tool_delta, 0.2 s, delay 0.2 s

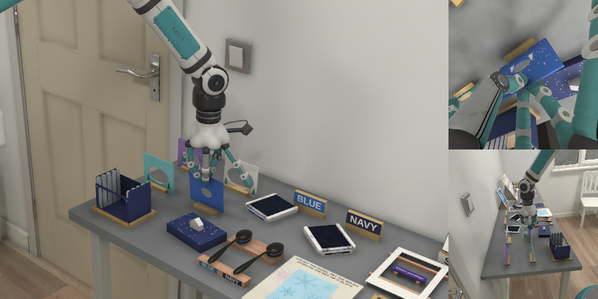R -14 674 1326, 0 100 0, -62 0 -78, 1, tips 0 -5 145, 103 -34 137, 6 9 148, -6 9 148, -101 -33 139. Camera 772, 2 41 91, 100 -4 0

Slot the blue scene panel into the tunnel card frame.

R482515447499500456499t500507496i490503507m494491493r506491493l506502503
